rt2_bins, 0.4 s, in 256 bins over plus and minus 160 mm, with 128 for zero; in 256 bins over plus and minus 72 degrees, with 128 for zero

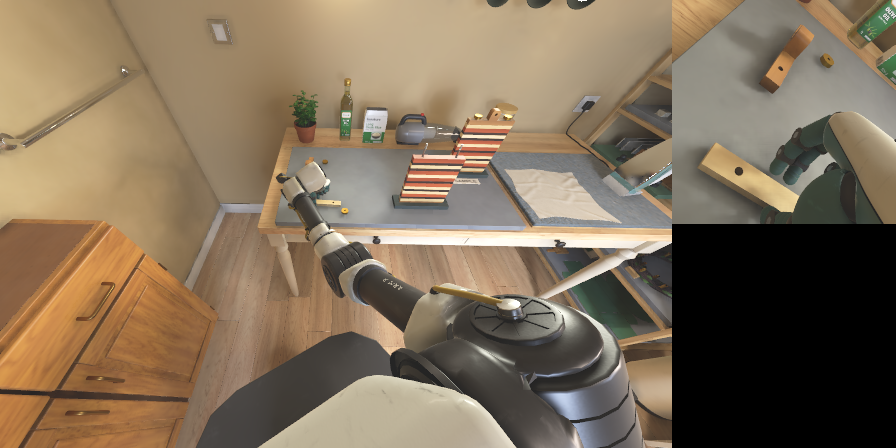R 665 -278 45, 0 0 -100, 84 -54 0, 26, tips 15 26 124, 24 67 125, 6 67 125, -10 40 66, -21 39 59. Base. Head -29 49. Camera 81 -40 666, 55 -31 -78, -48 -88 2

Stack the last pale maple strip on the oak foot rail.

0 128 128 125 128 128 128 242 129 132 127 128 127 128 128 128 128 128 128 128 128 128 128 128 128 128 128 128
